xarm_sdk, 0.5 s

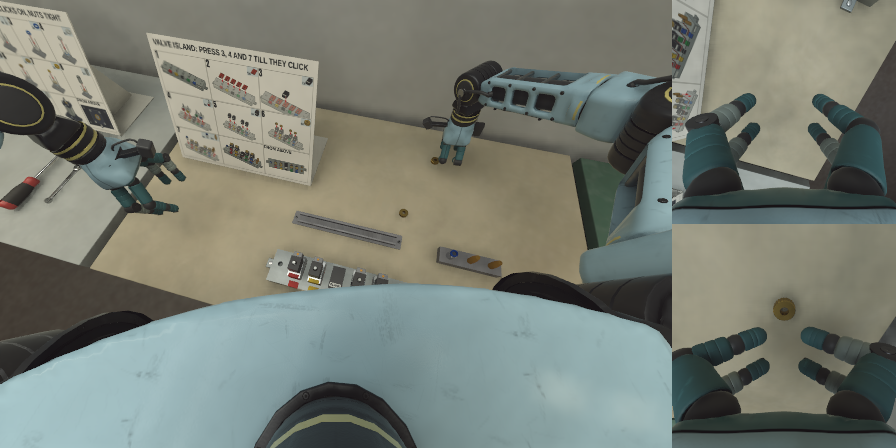R 529 -379 32, -6 -14 -99, 93 -38 -1, 29, tips 19 -22 109, 19 22 109, -19 23 109, -19 -23 109. L 388 321 166, 0 -22 -98, -100 2 0, 58, tips 19 37 131, 19 -37 131, -19 -36 131, -19 37 131. Base. Camera 112 -5 569, 39 -4 -92, -9 -100 0
right.set_servo_cartesian([528.7, -379.4, 31.9, -179.7, 9.1, 68.0])
right.set_gripper_position(219)
right.move_thumb(18.6, -22.5, 109.0)
right.move_index(18.6, 22.5, 109.2)
right.move_middle(-18.6, 22.5, 109.1)
right.move_ring(-18.6, -22.8, 109.3)
left.set_servo_cartesian([388.0, 320.8, 165.6, -179.8, -12.4, -91.3])
left.set_gripper_position(439)
left.move_thumb(18.6, 37.1, 131.2)
left.move_index(18.6, -36.8, 131.3)
left.move_middle(-18.6, -36.3, 130.8)
left.move_ring(-18.6, 36.8, 131.0)
base.move(0.0, 0.0, 0.0)

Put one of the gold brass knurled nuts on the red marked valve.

right.set_servo_cartesian([529.9, -377.7, 14.9, -179.9, 9.1, 67.9])
right.move_thumb(18.6, -22.2, 109.1)
right.move_index(18.6, 22.5, 109.3)
right.move_middle(-18.6, 22.7, 109.2)
right.move_ring(-18.6, -22.9, 109.5)
left.set_servo_cartesian([388.2, 320.7, 165.5, -179.8, -12.4, -91.3])
left.set_gripper_position(442)
left.move_thumb(18.6, 36.7, 131.1)
left.move_index(18.6, -36.6, 131.3)
left.move_middle(-18.6, -36.2, 130.7)
left.move_ring(-18.6, 37.1, 131.1)
base.move(-0.1, 0.2, 0.0)
